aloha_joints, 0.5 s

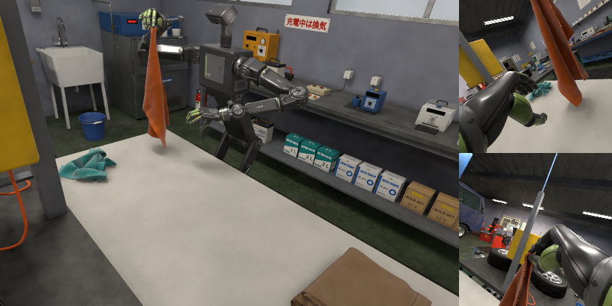R joints 89 41 -46 125 43 -58 66, 462 -32 1413, 61 63 -49, 52 15 84, 0, tips 16 37 122, 21 47 125, 5 43 123, -12 47 122, -28 84 110. L joints -25 79 -3 130 28 1 44, 394 207 1002, 40 -50 -77, -67 41 -62, 61, tips 15 -9 124, 21 -85 125, 4 -85 125, -13 -85 122, -26 -82 111. Torso joints 475. Base. Camera 1199 1222 1549, -64 -61 -47, -72 69 8
[-0.439, 1.376, -0.058, 2.270, 0.496, 0.015, 0.771, 0.64, 0.015, -0.009, 0.124, 0.021, -0.085, 0.125, 0.004, -0.085, 0.125, -0.013, -0.085, 0.122, -0.026, -0.082, 0.111, 1.548, 0.721, -0.795, 2.182, 0.753, -1.013, 1.156, 0.00, 0.016, 0.037, 0.122, 0.021, 0.047, 0.125, 0.005, 0.043, 0.123, -0.012, 0.047, 0.122, -0.028, 0.084, 0.110, 0.475, 0.000, 0.000, 0.000]

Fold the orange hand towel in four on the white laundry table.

[-0.164, 1.333, -0.331, 2.292, 0.646, -0.103, 0.896, 0.55, 0.015, -0.015, 0.125, 0.021, -0.081, 0.125, 0.004, -0.083, 0.125, -0.013, -0.082, 0.122, -0.028, -0.085, 0.109, 1.548, 0.720, -0.795, 2.182, 0.753, -1.013, 1.156, 0.00, 0.021, 0.073, 0.102, 0.017, 0.023, 0.111, 0.005, 0.034, 0.118, -0.012, 0.048, 0.122, -0.028, 0.084, 0.110, 0.475, 0.000, 0.000, 0.000]
